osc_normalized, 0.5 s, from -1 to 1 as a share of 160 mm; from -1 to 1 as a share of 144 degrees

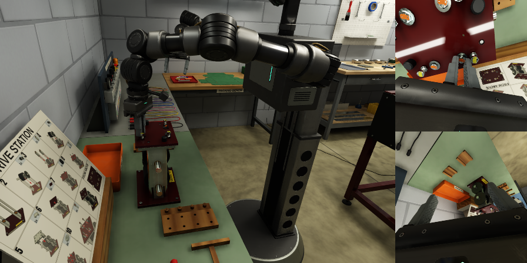R 454 -333 1123, 25 40 -88, -85 53 0, 100. L 659 178 1025, 0 0 -100, 51 86 0, 12. Camera 667 950 1394, -24 -87 -43, -97 24 4

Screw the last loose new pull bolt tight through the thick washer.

[0.000, 0.000, 0.000, 0.000, 0.000, 0.000, -0.81, -0.028, -0.015, 0.001, 0.000, 0.000, -0.378, 0.86]
